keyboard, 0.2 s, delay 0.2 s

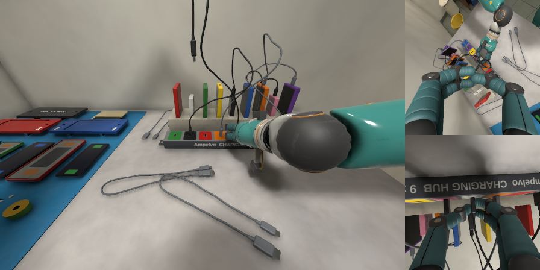R 103 207 345, -12 46 88, -99 -4 -12, 1, tips 0 -8 144, 12 11 146, -12 10 147. L -4 -87 318, 58 81 0, -62 45 -64, 0, tips 0 6 130, 12 -4 131, -12 -4 131. Base. Head 0 33. Camera 260, 0 54 84, 100 0 0

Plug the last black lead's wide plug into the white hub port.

R> z8 thumb 0 -3 1 index 0 3 0 middle 0 3 0
